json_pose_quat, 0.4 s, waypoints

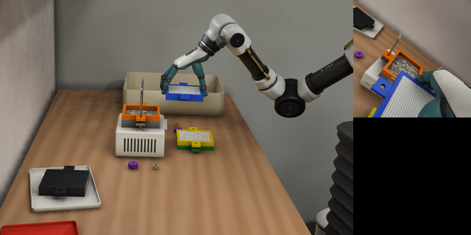R 524 -392 170, 2 3 -100, 98 -18 2, 96, tips 15 -14 122, 21 109 122, 4 108 124, -13 108 120, -28 103 103. Base. Camera 948 1258 623, -23 -93 -30, -97 22 5
{"arm": {"position": [0.524, -0.392, 0.170], "rotation": [0.003, -0.767, -0.642, -0.017], "gripper": 0.096, "thumb": [0.015, -0.014, 0.122], "index": [0.021, 0.109, 0.122], "middle": [0.004, 0.108, 0.124], "ring": [-0.013, 0.108, 0.120], "little": [-0.028, 0.103, 0.103]}, "base": [0.000, 0.000, 0.000]}

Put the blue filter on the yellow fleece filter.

{"arm": {"position": [0.488, -0.394, 0.080], "rotation": [0.006, -0.767, -0.642, -0.016], "gripper": 0.092, "thumb": [0.013, 0.020, 0.126], "index": [0.020, 0.089, 0.126], "middle": [0.004, 0.096, 0.125], "ring": [-0.013, 0.102, 0.122]}, "base": [-0.001, 0.000, 0.000]}
